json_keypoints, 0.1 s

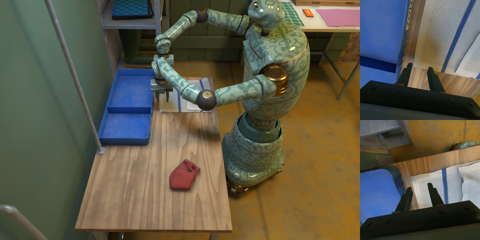R 615 -108 870, -1 0 -100, -100 -3 1, 39. L 615 120 873, 0 0 -100, -100 -4 0, 39. Base. Camera 525 1145 1796, 0 -69 -72, -100 0 1
{"right": {"points": [616.6, -107.8, 990.1, 644.8, -106.7, 869.7, 585.5, -108.4, 870.4]}, "left": {"points": [615.1, 119.3, 992.9, 585.6, 118.8, 872.9, 644.7, 120.9, 872.9]}, "base": [0.0, 0.0, 0.000]}

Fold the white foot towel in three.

{"right": {"points": [618.1, -108.4, 986.6, 645.7, -107.3, 866.1, 586.3, -108.9, 867.1]}, "left": {"points": [616.1, 119.4, 989.4, 585.9, 118.8, 869.5, 645.1, 120.9, 869.3]}}
